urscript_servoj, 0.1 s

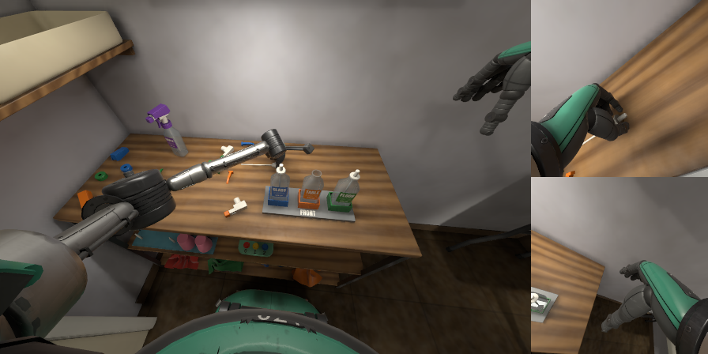R joints 72 79 -40 117 71 -89 42, 477 -351 355, 0 0 -100, 98 -18 0, 96, tips 15 -12 123, 21 106 124, 4 106 125, -13 107 122, -28 104 102. L joints 60 15 -70 71 23 -65 59, 611 15 21, 0 0 -100, -100 0 0, 12, tips 15 -28 125, 15 -66 126, 6 -44 74, -10 -40 66, -21 -39 60. Torso joints 258. Base. Camera 127 9 544, 62 8 -78, 11 -99 -1
servoj([1.2587, 1.3736, -0.6998, 2.0345, 1.2442, -1.5474, 0.7303]) # right
rq_move(0) # right
set_thumb([0.015, -0.012, 0.123]) # right
set_index([0.021, 0.106, 0.124]) # right
set_middle([0.004, 0.106, 0.125]) # right
set_ring([-0.013, 0.107, 0.122]) # right
set_little([-0.028, 0.104, 0.102]) # right
servoj([1.0497, 0.2551, -1.2234, 1.2314, 0.4034, -1.1263, 1.0251]) # left
rq_move(223) # left
set_thumb([0.015, -0.028, 0.125]) # left
set_index([0.015, -0.066, 0.126]) # left
set_middle([0.006, -0.044, 0.074]) # left
set_ring([-0.010, -0.040, 0.066]) # left
set_little([-0.021, -0.039, 0.060]) # left
set_torso([0.258])
set_base([0.000, 0.000, 0.0000])

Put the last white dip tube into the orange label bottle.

servoj([1.0490, 0.2550, -1.2237, 1.2316, 0.4020, -1.1251, 1.0260]) # left
rq_move(235) # left
set_thumb([0.015, -0.032, 0.125]) # left
set_index([0.016, -0.062, 0.126]) # left
set_ring([-0.010, -0.040, 0.065]) # left
set_base([0.000, 0.000, 0.0001])
